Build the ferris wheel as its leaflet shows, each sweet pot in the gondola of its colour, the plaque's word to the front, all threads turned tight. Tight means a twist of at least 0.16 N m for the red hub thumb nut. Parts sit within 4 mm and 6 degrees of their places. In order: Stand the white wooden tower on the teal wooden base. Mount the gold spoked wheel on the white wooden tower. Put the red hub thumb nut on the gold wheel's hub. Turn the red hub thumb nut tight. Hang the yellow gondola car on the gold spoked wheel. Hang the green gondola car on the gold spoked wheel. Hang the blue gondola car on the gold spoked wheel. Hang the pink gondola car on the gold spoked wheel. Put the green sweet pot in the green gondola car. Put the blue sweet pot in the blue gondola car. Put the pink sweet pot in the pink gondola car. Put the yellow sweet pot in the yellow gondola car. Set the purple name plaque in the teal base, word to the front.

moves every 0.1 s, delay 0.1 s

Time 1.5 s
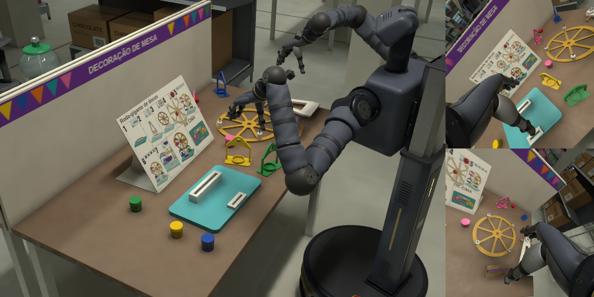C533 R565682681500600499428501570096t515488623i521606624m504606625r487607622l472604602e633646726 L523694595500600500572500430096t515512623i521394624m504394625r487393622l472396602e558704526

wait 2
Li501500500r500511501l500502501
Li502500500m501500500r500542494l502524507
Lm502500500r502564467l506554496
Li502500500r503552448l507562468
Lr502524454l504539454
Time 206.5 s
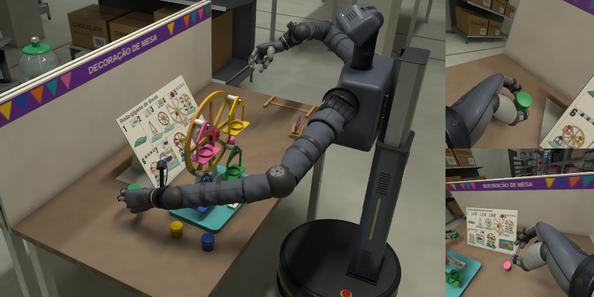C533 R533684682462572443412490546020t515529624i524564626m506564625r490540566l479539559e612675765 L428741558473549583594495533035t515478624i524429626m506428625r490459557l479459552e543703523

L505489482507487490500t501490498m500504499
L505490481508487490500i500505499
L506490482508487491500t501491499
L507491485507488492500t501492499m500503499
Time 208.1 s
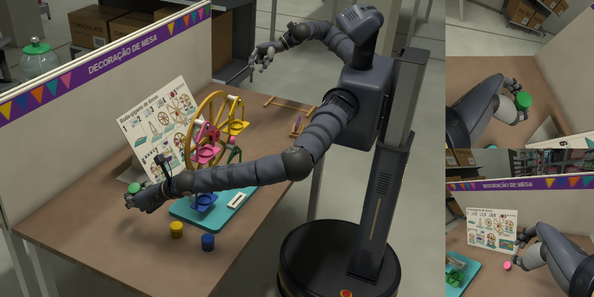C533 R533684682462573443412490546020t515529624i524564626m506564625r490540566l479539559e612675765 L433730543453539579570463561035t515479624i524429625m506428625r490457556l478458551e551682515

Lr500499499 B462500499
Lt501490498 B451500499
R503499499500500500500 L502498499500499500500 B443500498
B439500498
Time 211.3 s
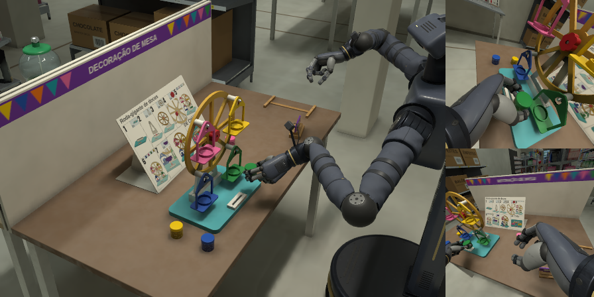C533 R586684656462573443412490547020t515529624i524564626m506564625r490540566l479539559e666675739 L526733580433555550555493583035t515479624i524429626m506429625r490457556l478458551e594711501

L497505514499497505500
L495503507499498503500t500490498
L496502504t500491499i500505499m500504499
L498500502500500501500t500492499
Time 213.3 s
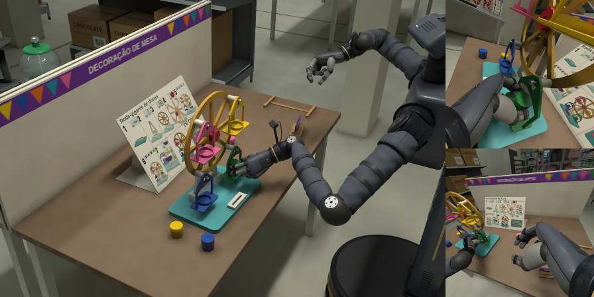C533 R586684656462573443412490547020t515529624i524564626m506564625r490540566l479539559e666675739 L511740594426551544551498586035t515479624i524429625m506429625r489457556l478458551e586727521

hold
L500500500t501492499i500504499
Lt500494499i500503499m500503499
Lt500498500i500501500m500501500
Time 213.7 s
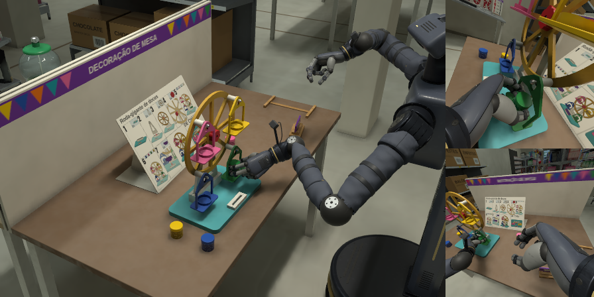C533 R586684656462573443412490547020t515529624i524564626m506564625r490540566l479539559e666675739 L511740594426551544551498586035t515479625i524429625m506429625r489457556l478458551e586727521

Lt500501500i500499500m500499500
Lt500502500i500498500m500498500
Lt500503500i500496500m500496500
Lt500504500i500495500m500495500
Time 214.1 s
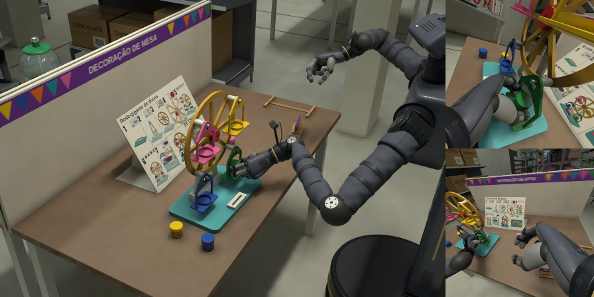C533 R586684656462573443412490547020t515529624i524564626m506564625r490540566l479539559e666675739 L511740594426551544551498586039t515481625i524427625m506427625r489457556l478458551e586727521

Lt500505500i500494500m500495500r500502503l500501502
Lt500503500m500496500r500501503l501502505
Lr500502507l500501504
Li499497500r500500504l500501502
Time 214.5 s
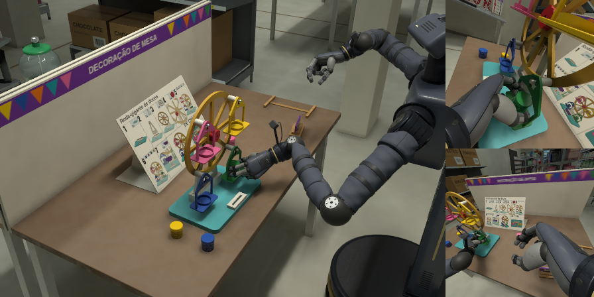C533 R586684656462573443412490547020t515529624i524564626m506564625r490540566l479539559e666675739 L511740594426551544551498586047t515484625i524423625m506421625r490458559l479460554e586727521

Lt501503499i499496500r500500504l500500502
Lr500500502
Li500496500r500500502
Lt500504500r500500502l500500502
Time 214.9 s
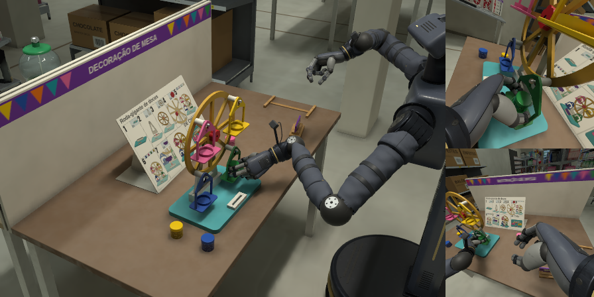C533 R586684656462573443412490547020t515529624i524564626m506564625r490540566l479539559e666675739 L511740594426551544551499586048t515484624i523422625m506421625r490459564l478460557e586727521

Li501496500
Li501499500r500501501
L501499499t500500501i500501500r500501501l501500501
L503499498
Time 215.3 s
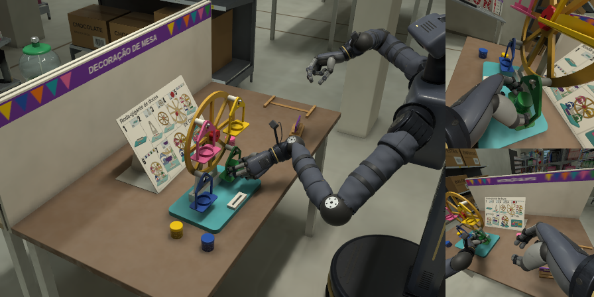C533 R586684656462573443412490547020t515529624i524564626m506564625r490540566l479539559e666675739 L511740594426551544551498586052t515487624i524419625m506421625r490459565l478460559e586727521

L506498497t500499500
L511496494i500501500l500501501
L515495491t500499500
L517495490
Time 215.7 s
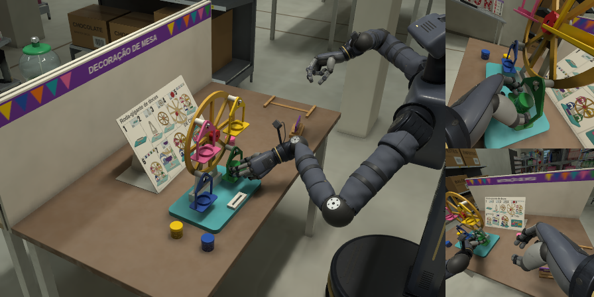C533 R586684656462573443412490547020t515529624i524564626m506564625r490540566l479539559e666675739 L515739592426551544551499586051t515486624i523420625m506421625r490460566l478461560e587727519

L517495489
L516494488500501498500e505487483
L513493486500502497500
L504490477500505494500
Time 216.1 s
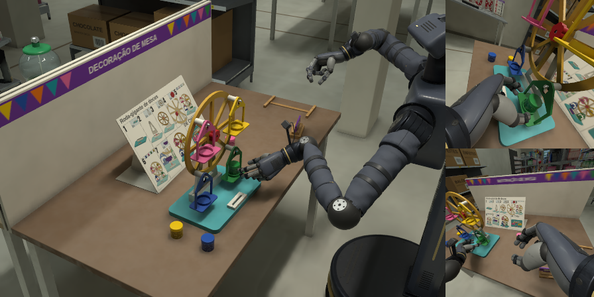C533 R586684656462572443412490547020t515529624i524564626m506564625r490540566l479539559e666675739 L522736587427552545551498586050t515486625i523421625m506421625r490460566l478461560e590723513

L495487467501507491500
L488485459500508489500
L484485454500509488500
L482486451500509489500
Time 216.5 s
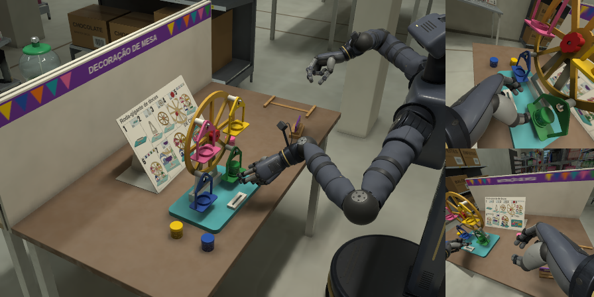C533 R586684656462572443412490547020t515529624i524564626m506564625r490540566l479539559e666675739 L520732573440561552559490580050t515486625i523421625m506421625r490460566l478461560e595705498

L483488450500509491500
L484491449500509493500e527434489
L484495448500509494500e523449496
R500500500 L485499447500508497500e518458501
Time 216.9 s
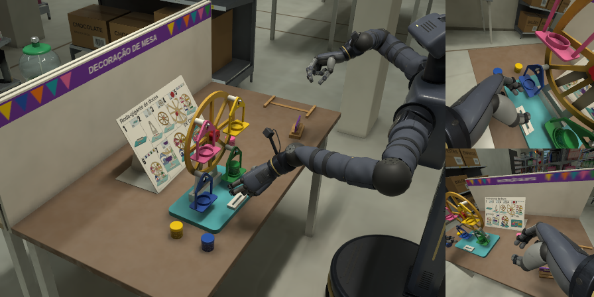C533 R586684656462572443412490547020t515529624i524564626m506564625r490540566l479539559e666675739 L513728552456567559568482571050t515486625i523421625m506421625r490460566l478461560e607673488

L488503447500507499500
L490506448501506502500
L491510449501505504500
L492516450502505507500
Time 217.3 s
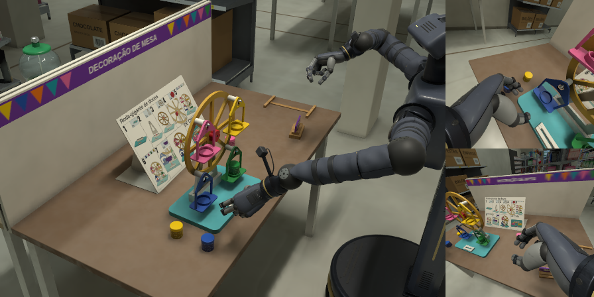C533 R586684656462572443412490547020t515529624i524564626m506564625r490540566l479539559e666675739 L509730529462567564575481564050t515486625i523421625m506421625r490460566l478461560e612658489

L492520451503504510500
L490526455505502513500
L488530463506502514500
L486529478505501513500
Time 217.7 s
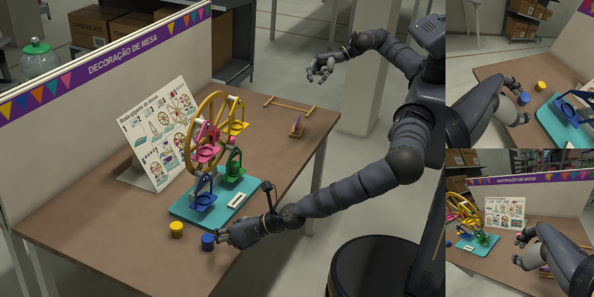C533 R586684656462572443412490547020t515529624i524564626m506564625r490540566l479539559e666675739 L505739509456557570580490559050t515486625i523421625m506421625r490460566l478461560e612664488

L486524488504500511500
L487517498503499509500
L491511503502499506500
L494506504
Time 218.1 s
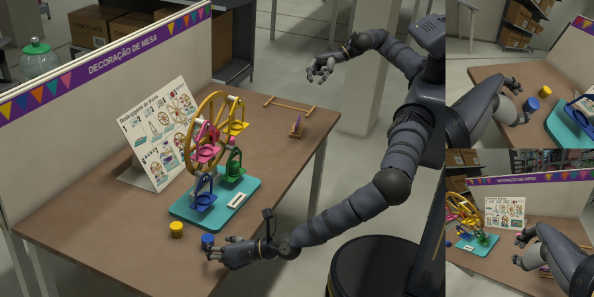C533 R586684656462573443412490547020t515529624i524564626m506564625r490540566l479539559e666675739 L499748505448546573581499558050t515486625i523421625m506421625r490460566l478461560e608680487

L497503503501500501500
L499501501
R500500500
hold
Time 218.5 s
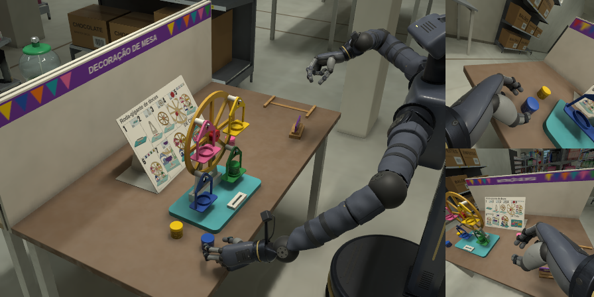C533 R586684656462573443412490547020t515529624i524564626m506564625r490540566l479539559e666675739 L498749505448544573581500558050t515486625i523421625m506421625r490460566l478461560e606683488

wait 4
L500499501
L499499502
hold
hold
hold
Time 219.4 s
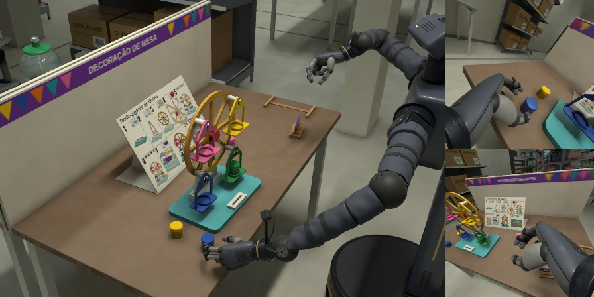C533 R586684656462573443412490547020t515529624i524564626m506564625r490540566l479539559e666675739 L498749506448544573581500558050t515486625i523421625m506421625r490460566l478461560e606683488

L499502502t500502500i500498500m500498500
L497504505500499500500
L493506509m500499500
L491508512
L490508513
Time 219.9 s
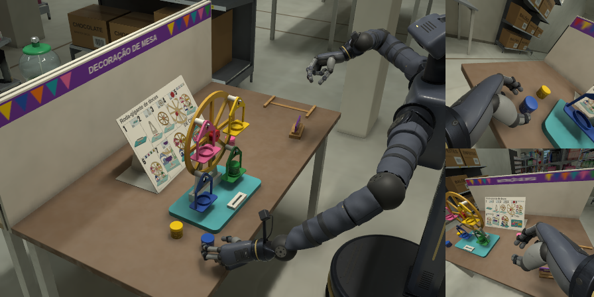C533 R586684656462573443412490547020t515529624i524564626m506564625r490540566l479539559e666675739 L497750507447544573581500559053t515487625i524419625m506419625r490460566l478461560e605684488

L491508513
L493506510
L495504507
L497502504
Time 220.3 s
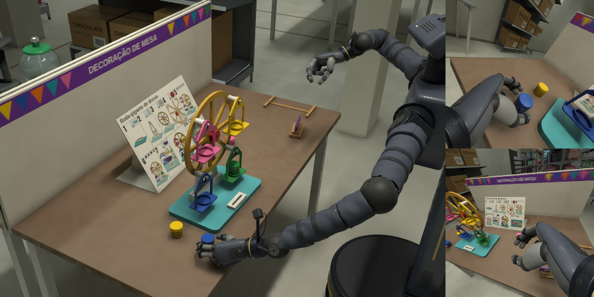C533 R586684656462573443412490547020t515529624i524564626m506564625r490540566l479539559e666675739 L492754513447544573581500559053t515487625i524419625m506419625r490460566l478461560e602689490

L498501502
hold
L500500500
hold
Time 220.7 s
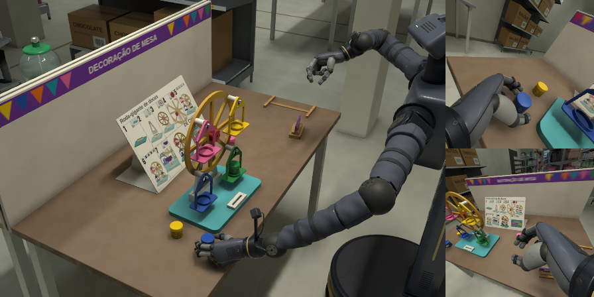C533 R586684656462573443412490547020t515529624i524564626m506564625r490540566l479539559e666675739 L491755514447544573581500559053t515487625i524419625m506419625r490460566l478461560e601690491

hold
hold
hold
L501500499
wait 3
Lt500495500i500508500m500508500
Li500510500m500510500
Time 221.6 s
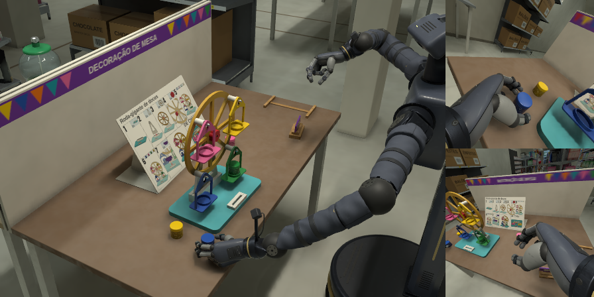C533 R586684656462573443412490547020t515529624i524564626m506564625r490540566l479539559e666675739 L491755514447544573581500559053t515487625i524419625m506419625r490460566l478461560e601690491

Lt500495500i500505500m500505500
Lt500496500i500504500m500504500
Lt500496500
Lt500496500
hold
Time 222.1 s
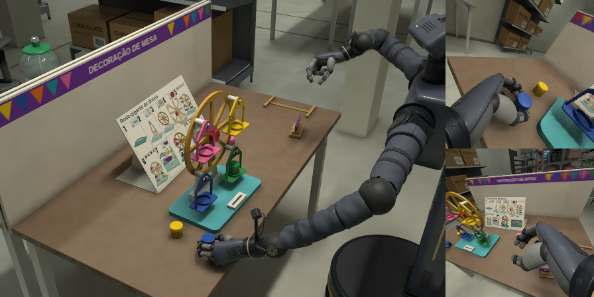C533 R586684656462573443412490547020t515529624i524564626m506564625r490540566l479539559e666675739 L491755514447544573581500559038t515481625i524428626m506428625r490460566l478461560e601690491

Lt500491498i500504499m500503499r500500498l501499498
Lt501486497i499507498m500506498r500500497
Lt501485497i499508499m500507498l501499497
Lt501485497i499509498m500509498r500500497l501500497
Lr500500497
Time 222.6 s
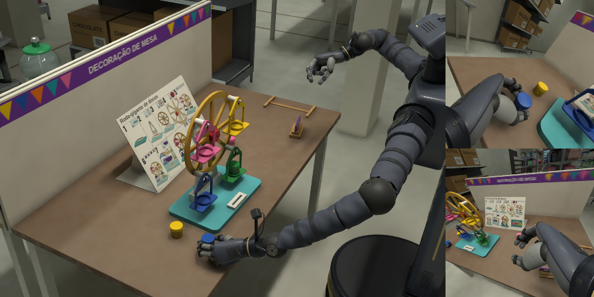C533 R586684656462573443412490547020t515529624i524564626m506564625r490540566l479539559e666675739 L491755514447544573581500559035t515479624i524428625m506429625r490460564l479460558e601690491

L500494500m500508498l500500498
L500485500t501487497i499507499m500506498r500500497l500500498
L500477500t501488498i499506499l500500498
L501475501t501489498m500505498r500499497l500499498
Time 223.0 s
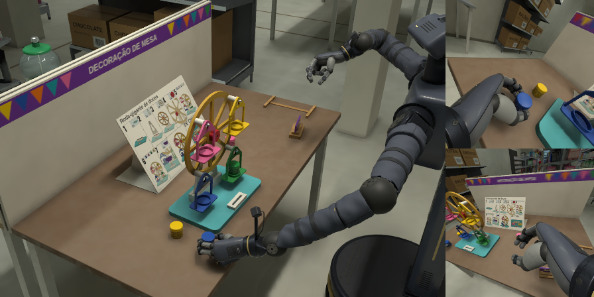C533 R586684656462573443412490547020t515529624i524564626m506564625r490540566l479539559e666675739 L491752514447544573581500559035t515480624i524429625m507430625r490460561l479460555e602688490

L500472500499500499500t501490498i500505499l500499498
L500469499496501497500m499504499r500499498l500499498
L500469500495501496500r500499498l500499498
L501473502494500496500
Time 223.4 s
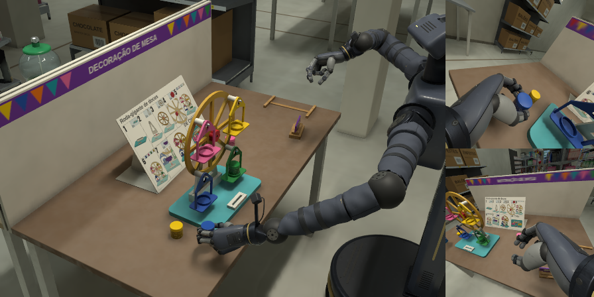C533 R586684656462573443412490547020t515529624i524564626m506564625r490540566l479539559e666675739 L491740514448547572581500559035t515480624i524429625m506430625r490459558l478459552e606682488

L500477502494500496500t501489498i499506499m500505498r500499499
L499478503494500496500r500498499
L499478507494500495500t501488498
L500477522493499494500
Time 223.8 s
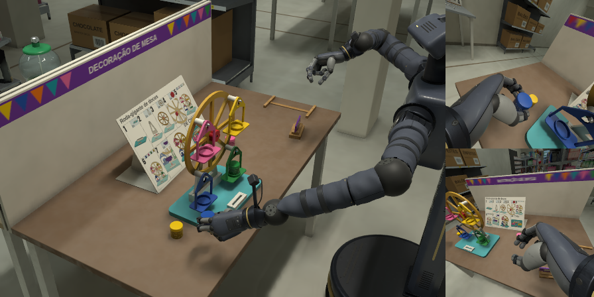C533 R586684656462573443412490547020t515529624i524564626m506564625r490540566l479539559e666675739 L491730514451556567581500559035t515480624i524429625m506430625r490458556l478458551e606671489

R501500501 L502481541491497492500e490465517
L507494551492494493500m500506499e494492506
L512509552496492496500e496527494
L516519542501489501500e500548487
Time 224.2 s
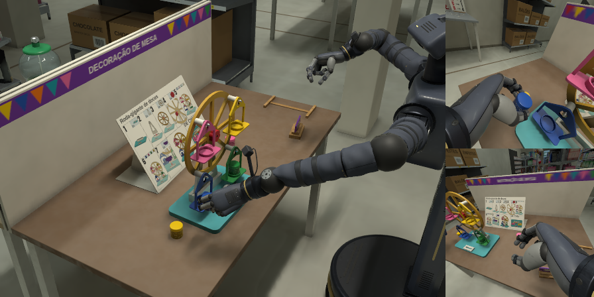C533 R587684656462572443412490547020t515529624i524564626m506564625r490540566l479539559e666675739 L492724529454568557578499563035t515480624i524429625m506430625r490457556l478458551e603660494

L518522531505486506500
L516519521508486510500
L513515513508487511500t502490499m500505499
L509510506507489510500i499505499m500504499
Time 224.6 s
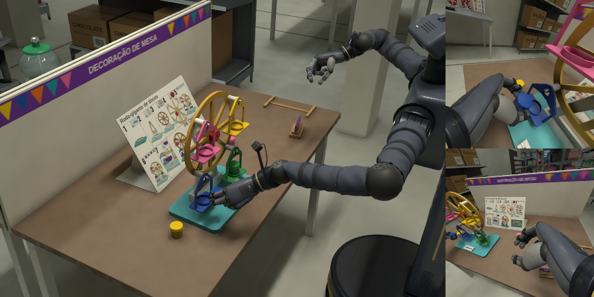C533 R586684656462573443412490547020t515529624i524564626m506564625r490540566l479539559e666675739 L499732543440561551565500576035t515480624i524429625m506430625r490457556l478458551e603679490

L505507503507491509500
L502505502505494507500t501491499i500504499m500503499
Re500499500 L500503501503496505500t500493499e501520500
L500500500502497503500t500494499i500503499m500502499r500500501l501500501
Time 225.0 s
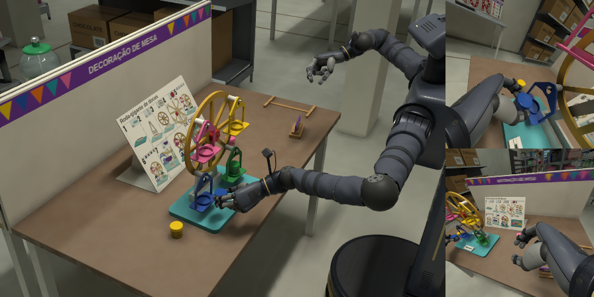C533 R586684656462573443412490547020t515529624i524564626m506564625r490540566l479539559e666675739 L501735545426547547554500584036t516480625i523429625m506430625r490457556l478458551e602687490

R500500500 L501501498501498502500r500501502e503510499
L500498500501499502500l501501502e501506500
Lt500491499i499504500m500504499e501504500
Lt501488498i499506499m500505498l501500500
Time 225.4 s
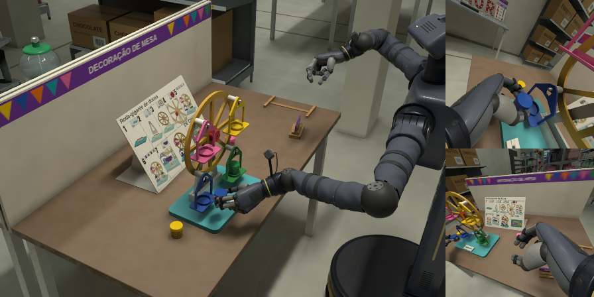C533 R586684656462573443412490547020t515529624i524564626m506564625r490540566l479539559e666675739 L501735545423544546551500586036t516480625i524429625m506429625r490458557l479459552e603692490

Lt501487498m500506498r499499499l500499499
Lt501489498m500505499
Lt501490498i500505499r500499498
L498500501t501491498m500504499l500500499
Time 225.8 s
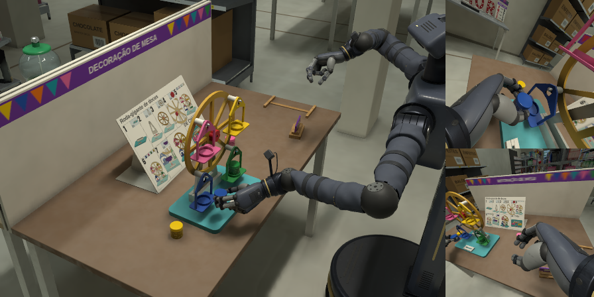C533 R586684656462573443412490547020t515529624i524564626m506564625r490540566l479539559e666674739 L501735545422543546551500586035t515480625i523429625m507430625r490457557l479458552e603693490

L492502504499500499500t501492499r500500499
L487504506i499504500
L485503507499501499500t501491499
L486501508i499504499
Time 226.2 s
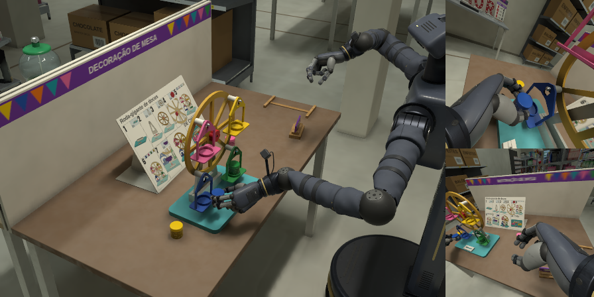C533 R586684656462573443412490547020t515529624i524564626m506564625r490540566l479539559e666674739 L498736546423545545551500586036t515480625i524429625m507430625r490457556l478458551e603701491

L487499509t500492499i500504499m499503499
L487499509t500494499i500503499m499502499r500500501l500500501
L486499509r500501502
L488501508l501501502
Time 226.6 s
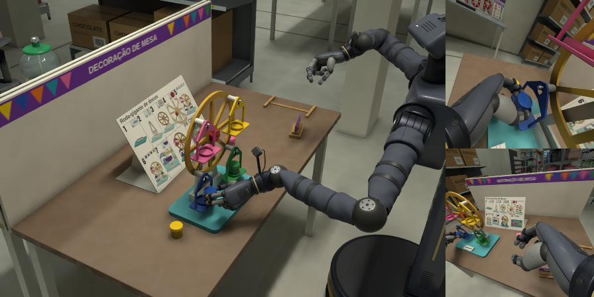C533 R586684656462573443412490547020t515529624i524564626m506564625r490540566l479539559e666674739 L491736550424545546552500586036t515480625i524429625m506430625r490457556l478458551e600711496

L491505505t501491498i500504499m500504499
L494508503t501489498i499506499m500505499l501500500
L498507502t501488498r500499499l500499499
L500506500t501487498i499507499m500506499r500499498
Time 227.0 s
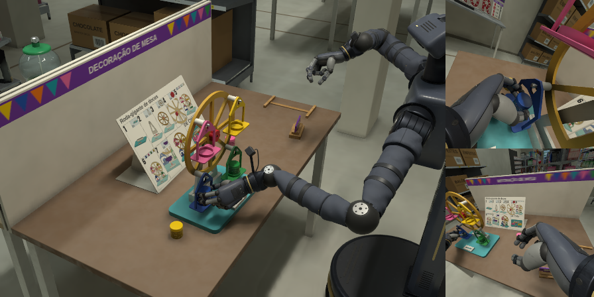C533 R586684656462573443412490547020t515529624i524564626m506564625r490540566l479539559e666674739 L487738552424545546552500586036t515480624i524429625m506430625r490458558l479459553e598717501

hold
Ll500500499
Lt499489498i500506498m500504498
Lt499491499i500505499m500504499
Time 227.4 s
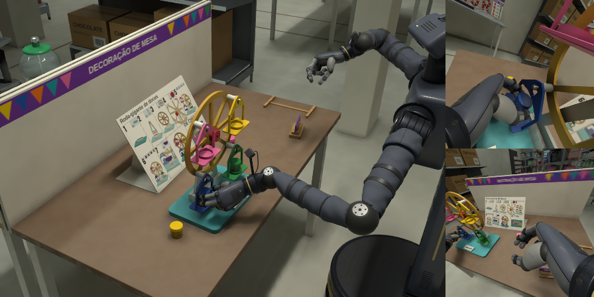C533 R586684656462573443412490547020t515529624i524564626m506564625r490540566l479539559e666674739 L487739552423545546552500586035t516480624i524429626m506430625r490457556l478458552e598717501

Lt499492499i500504499m500503499
Lt499491498i499505499
hold
L500500500500500501500
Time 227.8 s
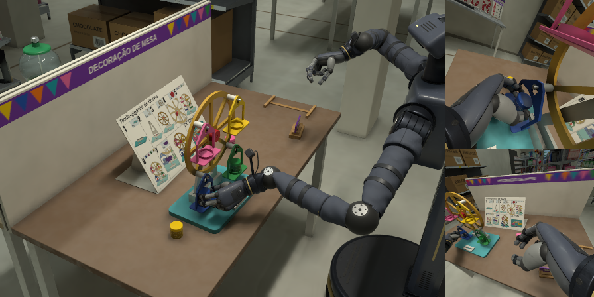C533 R586684656462573443412490547020t515529624i524564626m506564625r490540566l479539559e666674739 L487739552423545546552500586036t516480625i524429625m506430625r490457556l478458551e598717501

L501498500500500502500t499489498m500504499
L502497501501499503500t500486498i499507499m500506499
L502497502501499503500t500485497i499508498m500506498
L502497502501500503500
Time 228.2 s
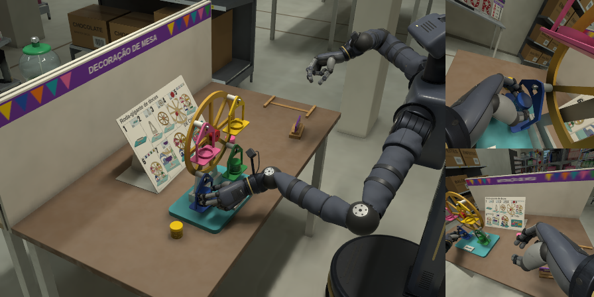C533 R586684656462573443412490547020t515529624i524564626m506564625r490540566l479539559e666674739 L487738552422543545551501586035t515480624i524429625m506430625r490457556l478458551e599718501

L501497502t501488498i499507499
L501498501501500502500t501489498i500506499m500505498
Lm500505499
Li500505499
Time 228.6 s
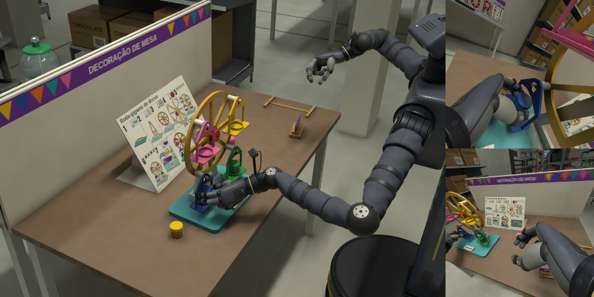C533 R586684656462573443412490547020t515529624i524564626m506564625r490540566l479539559e666674739 L488737553421540546551502586035t515480624i524429625m506430625r490457556l478458551e599719501

Lt501490499i499505499
Lt501491499
L500499500t501492499m500504499
L498499499501500499500i499504499
